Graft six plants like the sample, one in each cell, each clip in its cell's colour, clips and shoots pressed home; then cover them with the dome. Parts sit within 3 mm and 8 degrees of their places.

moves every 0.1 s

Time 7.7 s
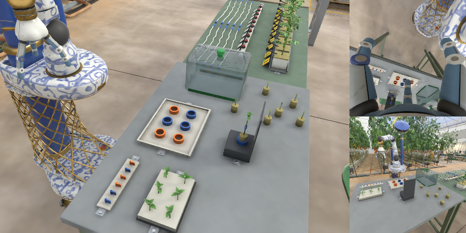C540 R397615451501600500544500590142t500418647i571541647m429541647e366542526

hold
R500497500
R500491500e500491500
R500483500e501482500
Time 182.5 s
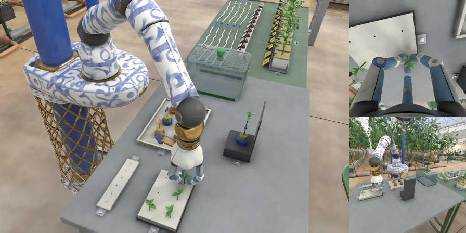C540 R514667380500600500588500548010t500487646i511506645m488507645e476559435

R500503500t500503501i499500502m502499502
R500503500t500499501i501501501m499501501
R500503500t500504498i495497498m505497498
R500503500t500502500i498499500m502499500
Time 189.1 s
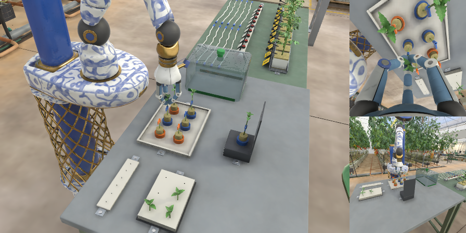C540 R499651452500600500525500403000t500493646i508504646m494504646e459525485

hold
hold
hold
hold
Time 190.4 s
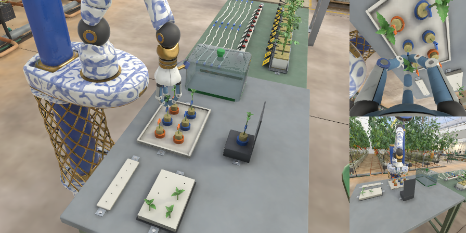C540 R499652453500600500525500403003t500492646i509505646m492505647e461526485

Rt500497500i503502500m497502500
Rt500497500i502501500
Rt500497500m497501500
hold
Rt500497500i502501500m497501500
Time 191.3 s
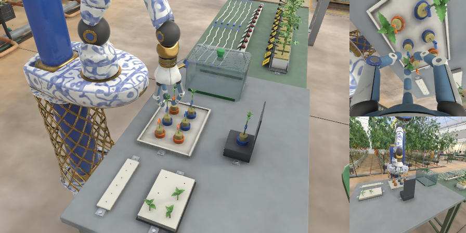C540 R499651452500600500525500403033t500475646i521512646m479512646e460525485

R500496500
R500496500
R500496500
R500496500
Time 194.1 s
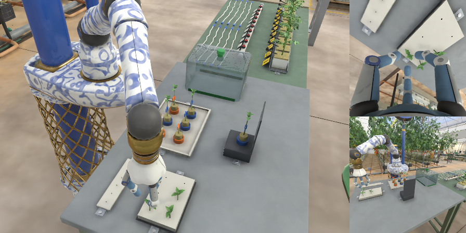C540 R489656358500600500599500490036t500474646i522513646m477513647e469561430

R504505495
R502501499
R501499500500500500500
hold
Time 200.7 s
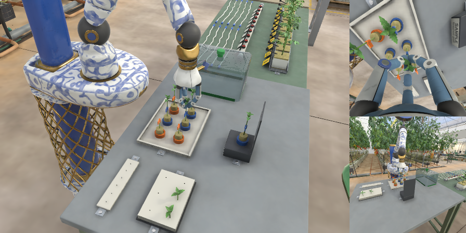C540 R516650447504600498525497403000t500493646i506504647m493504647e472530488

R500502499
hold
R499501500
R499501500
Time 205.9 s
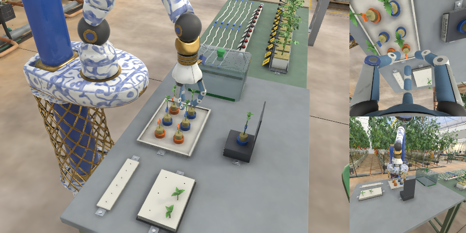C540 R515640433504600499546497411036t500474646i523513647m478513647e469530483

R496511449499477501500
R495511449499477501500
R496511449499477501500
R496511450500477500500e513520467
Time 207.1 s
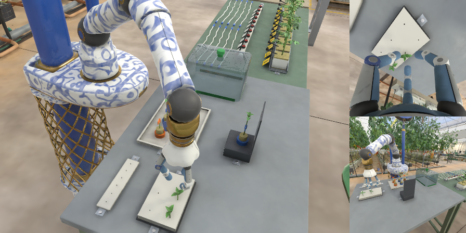C540 R509655369500600501600500493036t500474646i523513647m478513647e478560437

R500509488499493500500
R501506495
R500502499499499500500
hold
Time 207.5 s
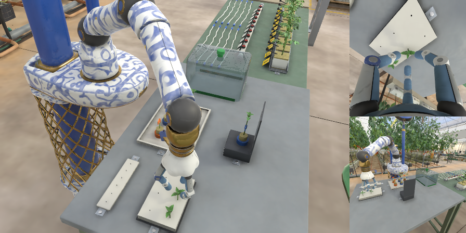C540 R509657366500600500600500499036t500474646i523513647m478513647e478564434

hold
R500504501
R500508502
R500511502
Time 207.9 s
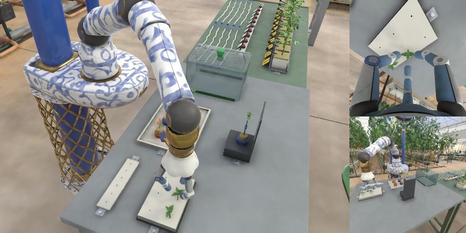C540 R509659366500600500600500499036t500474646i523513647m478513647e478564434

R500511500
R500511500
R500510500t500502500i497499499m503498499
R500507500t500508500i492496499m508495499
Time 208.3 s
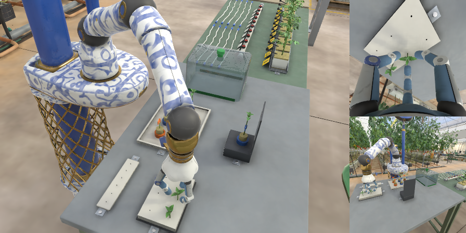C540 R509664366500600500600500499035t500474646i522512647m478512647e479566433

R499505500t500511500i489494500m511494500
R499504500t500512500i490494500m510494500
R500503500t500502499i498499499m503499499
R501503500t500503498i496498497m504498497
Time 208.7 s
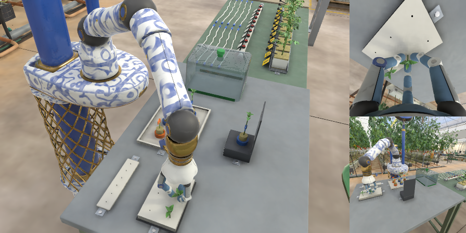C540 R509666366500600500600500499013t500486646i513507647m488507647e479567432

R500503500t500504499i495498498m505497498
R500503500
R500503500t500499502i502501502m499501502
R500503500t500498501i502501501m498501501
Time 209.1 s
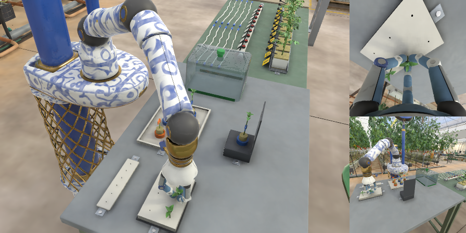C540 R509668366500600500600500499006t500488646i510506645m491505646e480568432

R500503500t500501499i499499499m502499499
R500503500t500503498i496498498m504498498
R500503500t500503499
Rt500502501i499499501m502499501
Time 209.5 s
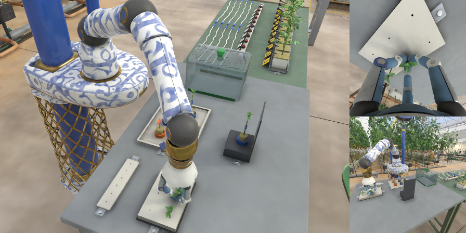C540 R509669366500600500600500499004t500489645i509505644m493505645e480569432

Ri499500502m497502502
Rt500503501
Rt500504501i497499501
Rt500504500i496498500
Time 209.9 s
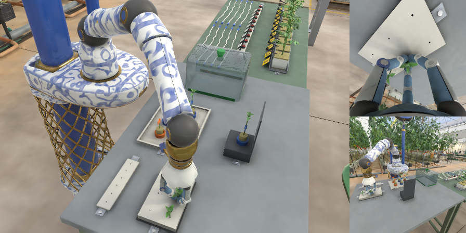C540 R509669366500600500600500499004t500492647i508505647m490506647e480569432

R500499500t500504500i496497500
R500494500t500503498i497498498m504497498
R500487501500501500500i497498497m505497498
R499481506500509500500t500505498i495497497m506496498
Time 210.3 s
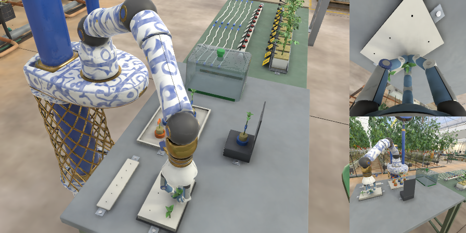C540 R509666366500600500600500499000t500494646i506503646m491506646e479567432

R497478513500518500500i497499499
R494481522500525500500i497499499
R493486529500530500500t500503498e505475526
R492489532500532500500t500503498i496498498m506496497e506476528
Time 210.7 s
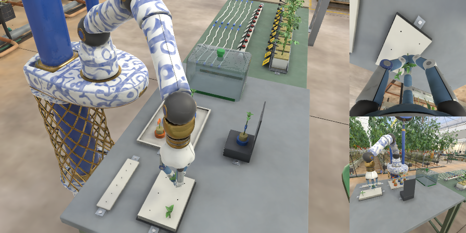C540 R507659375500600499593499463000t500495647i506503646m491506647e480557441

R492490532500532500500t500504498i495498497m507495496e504478528
R492490532501532500500t500504498
R492491533501532500500
R492491532500532501500
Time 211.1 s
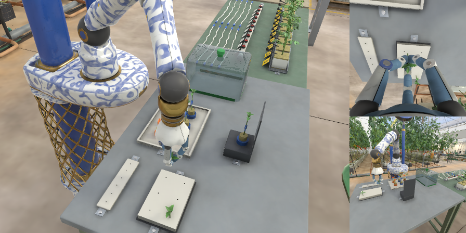C540 R504655390501600499565499424000t500495647i505503646m491505647e481547454

R492490532500532501500
R492490532500532500500
R492491533501532500500
R492491533501531500500
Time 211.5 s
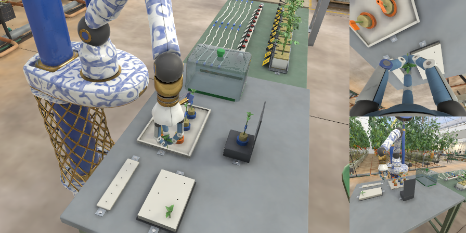C540 R500650404501600499521499402000t500495647i505503646m491505647e480540466

R492491532500531501500
R492491532500532501500i496499499
R492491532500532500500
R492490532500532500500e490490529
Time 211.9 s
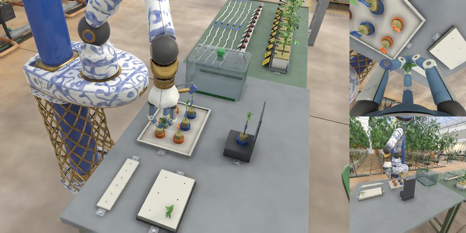C540 R497647419501600499472499404000t500495647i505503647m491505647e475533479

R493491532501532500500
R493493532501531500500
R493495529500529500500
R495500521500522501500i495499497m508495495
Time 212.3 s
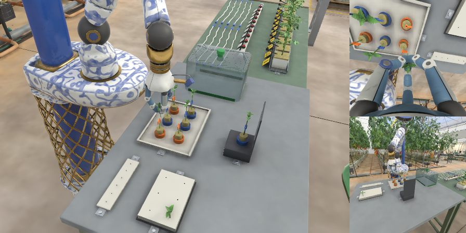C540 R493644433501600500432500427000t500495647i505503647m491505647e469529491

R497506512500514501500
R499506504t500503498i496500498m507495496
R500504501501501500500i497500499m506496497
Rt500503499
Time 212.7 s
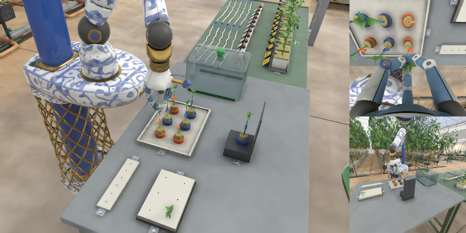C540 R493646436500600500423500436000t500495646i505503646m491505647e470530493

R500501499500500500500
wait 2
R500500500
hold
R500500500500500501500
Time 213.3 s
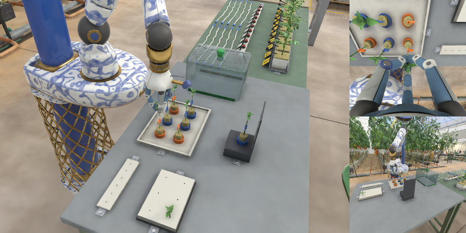C540 R493646436500600500423500436000t500495647i506503647m491505647e471530492

R502502499501502505500
R503503498501503508500
R502504499501502506500
R500504500500501502500
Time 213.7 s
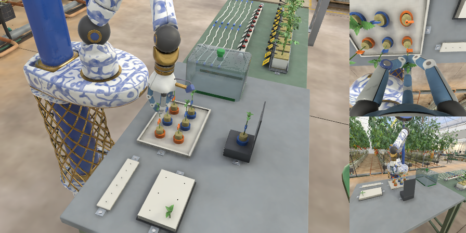C540 R493647436492600502421494438000t500495647i506503647m491505647e477534494

R500504500
R500503500
R500503500
R499502500
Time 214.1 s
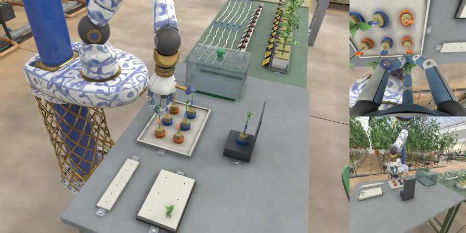C540 R493649435492600501421494439000t500495647i506503647m491505647e478534493

R499502500
R499502500
R499502500
R499501501
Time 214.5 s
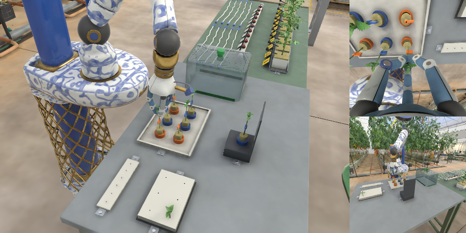C540 R493650435492600501421494439000t500495647i506503647m491505647e479535493

R499501501
R500501500
R500501499
hold
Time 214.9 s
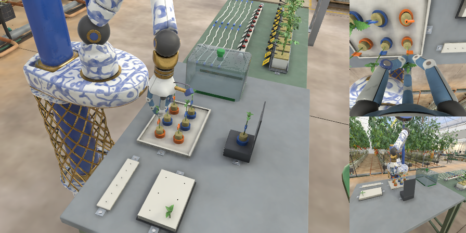C540 R493651436492600501421494439000t500495647i506503647m491505647e479535493

hold
hold
R500502500
R501503500
R501503500
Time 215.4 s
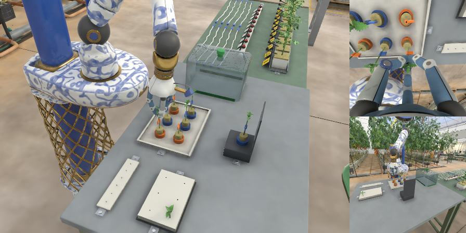C540 R493651436492600501421494439000t500495647i506503647m491505647e480535493

R500503500
R499503500
R499502500i496499498m507496496
R500500500m508496495
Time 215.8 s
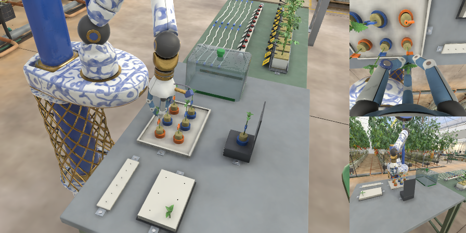C540 R493652435492600501421494439000t500495647i505503647m491505647e480535492

R500498501t500503498
R500497501
R500496500t500502499m506496497
R500497499
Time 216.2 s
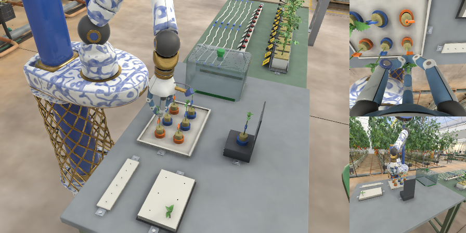C540 R493651436492600501421494439000t500495647i506503647m492505647e479535493

hold
R500499500
hold
hold
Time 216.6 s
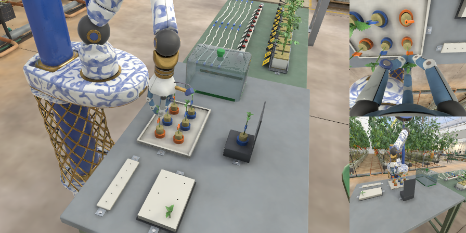C540 R493650436492600501421494439000t500494647i506503647m491505647e479535493

R500502500
R500503500
R500503500
R499502500t500502499i498500499m505497497
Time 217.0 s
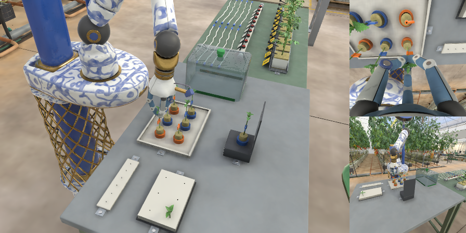C540 R493651436492600501421494439000t500494647i506503647m491505647e479535493

R499501500t500501499i499500499m502499499
R500501500t500499500i501500500m499500500
Rt500498500i501501500m499501500
Rt500497500i502501500m498501500
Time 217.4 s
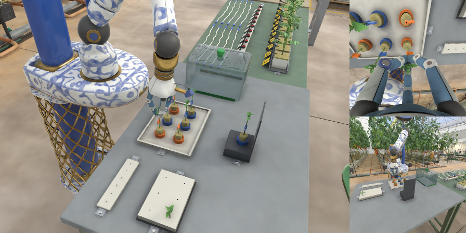C540 R493652436492600501421494439002t500493647i507504647m490506647e480535492

Rt500497500i502502500m498501500
Rt500494500i505503500m496503500
Rm498501500
Rm500500499
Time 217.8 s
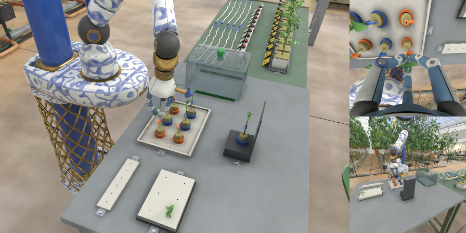C540 R493652436492600501421494439011t500487647i511506646m487508647e480535492

Rm501499500
R500499500t500497500i503501500m499500500
R500498500t500492500i507504500m494503500
R500497500t500488500i511506500m490506500
R500496500
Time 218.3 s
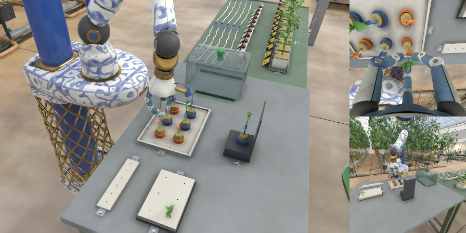C540 R493651436492600501421494439019t500482647i515508646m485508647e479535493

R500495500
R500495500
R500496500
R500496500
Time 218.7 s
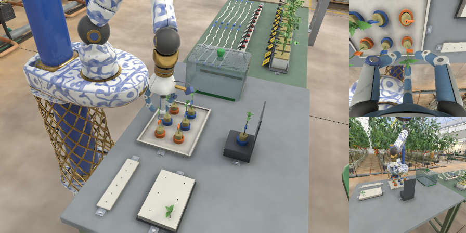C540 R493649436492600501421494439036t500474647i523513647m478513647e478534493

R500496500
R500496500
R500495500
R500489500
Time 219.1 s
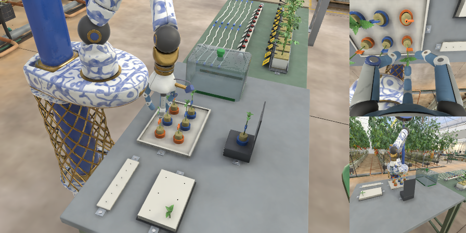C540 R493647436492600501421494439036t500474647i523513647m478513647e477533494

R500484498
R501479491500501500500
R503479481500501499500
R505490466500502499500
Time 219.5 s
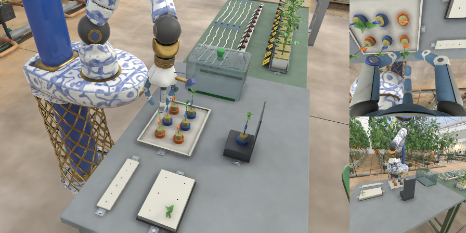C540 R494639431493600501421495439036t500474647i523513647m478513647e473531493

R506503453500503499500
R507511448500503499500e531524466
R507512448499502498500e527525464
R507512449499502498500
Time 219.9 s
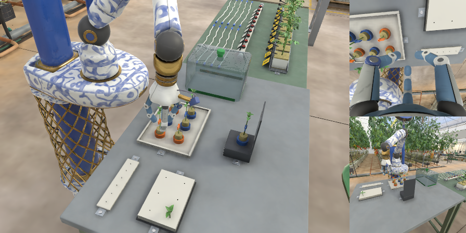C540 R496642410494600501418496443036t500474647i523513647m478513647e485541479

R507512449499503498500
R507512448499503498500
R507512448499502498500
R507512448499502498500
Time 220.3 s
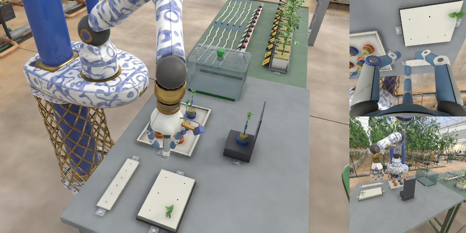C540 R499647387496600502416497446036t500474647i523513647m478513647e491553460

R507512448498503498500
R507512448498503497500
R508512450499502497500
R507511455499502498500
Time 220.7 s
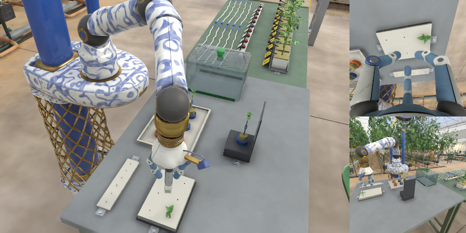C540 R502652364498600501414499449036t500474647i523513647m478513647e488568440

R505511462499502498500
R504511475
R503510486
R502506494499501499500
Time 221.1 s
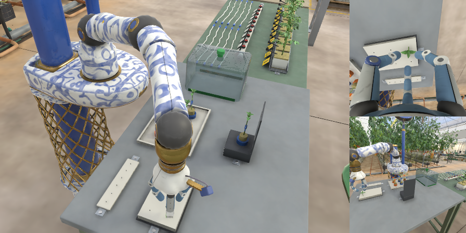C540 R504656352500600501413500451036t500474647i523513647m478513647e483580429

hold
hold
hold
R501505501499499500500
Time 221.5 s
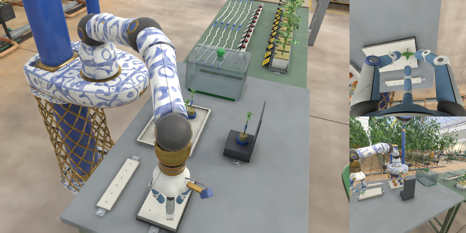C540 R504657352500600500412500452036t500474647i523513647m478513647e483581429

R501510501499498500500
R501512501500499500500
R500512500
R499511500
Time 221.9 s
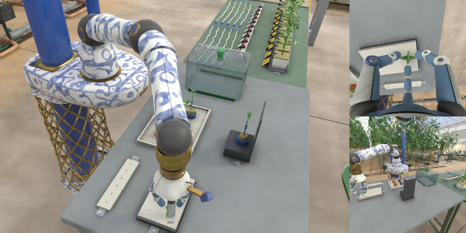C540 R504662352500600500413500450036t500474647i523513647m478513647e484582429

R500510500t500503500i498499500m503498500
R500507500t500509500i493496500m508495500
R500505500t500512500i490494500m511494500
R500504500t500512500i489494500m510494500
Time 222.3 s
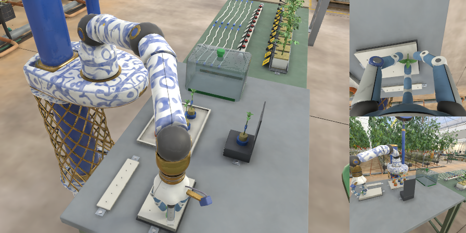C540 R504665352500600500413500450023t500482647i518510647m484510647e484584428

R500503500t500506500i495497500m505497500
R500503500t500504500i495497500m501499500
R500503501t500504498i496498498m505497497
R500503500t500501500i498499500m502499500
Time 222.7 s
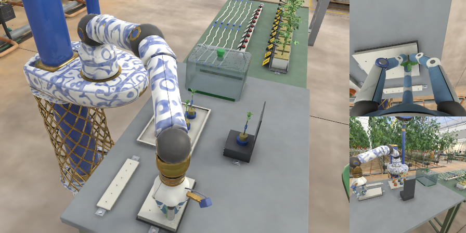C540 R504667352500600500413500450008t500489647i511506647m489506647e484585428

R500503500t500502499i497498498m504498498
R500503500t500503499i496498498m504498498
R500503500t500503499
R500503500
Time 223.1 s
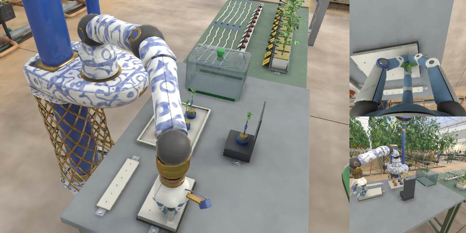C540 R504668352500600500413500450002t500491646i508505645m492505645e484586428

R500503500i499499499m502499499
Ri499500500m501500500
Rt500499500i500501500
Rt500500499i499500500m501499500
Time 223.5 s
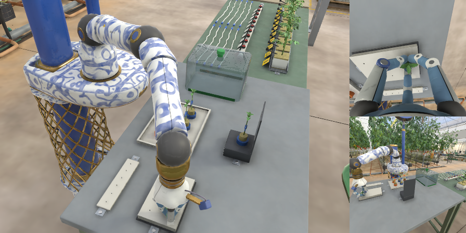C540 R504669352500600500413500450001t500492646i508504645m492505645e484586428

Rt500502499i497499499m503498499
Rm503498498
hold
hold
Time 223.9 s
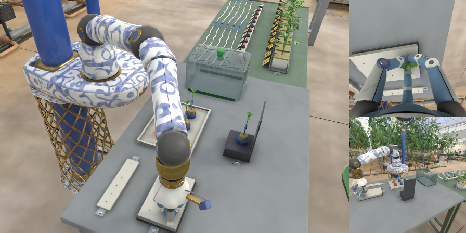C540 R504669352500600500413500450000t500493645i508504645m493504645e485586428

R500494500e502499502
R500487501500498500500e502495504
R500482505500490500500i497498498
R500479511500481500500
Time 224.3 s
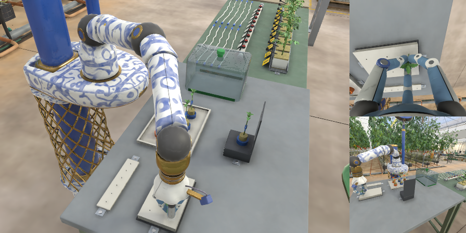C540 R504664353500600500417500445000t500493645i508504645m493504645e485583430

R501482519500474500500m503499499
R502488524501470500500i497499499
R502491526501468501500
R501492527500468501500
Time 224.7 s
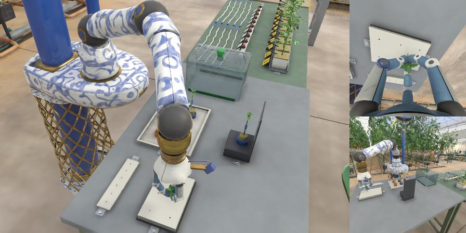C540 R505658363501600500448500414000t500493645i508504645m493504645e487571438

R501492528500468500500
R502493528501468500500
R502493527501468501500e500480518
R502493527501468501500
